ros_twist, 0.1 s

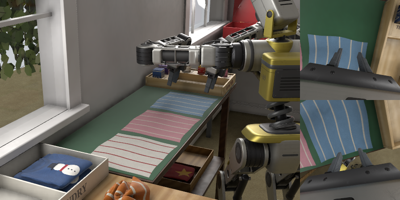R 279 208 82, 14 20 -97, 83 -56 0, 50. L 386 367 82, 14 20 -97, 83 -56 0, 47. Base. Camera -1505 627 678, 94 -8 -34, -8 -100 1

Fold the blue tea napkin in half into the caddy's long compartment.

right_twist: {linear: {x: 0.000, y: 0.000, z: 0.000}, angular: {x: 0.00, y: 0.00, z: 0.00}}
right_gripper: {position: 0.049}
left_twist: {linear: {x: 0.000, y: 0.000, z: 0.000}, angular: {x: 0.00, y: 0.00, z: 0.00}}
left_gripper: {position: 0.047}
cmd_vel: {linear: {x: 0.000, y: 0.000}, angular: {z: 0.34}}
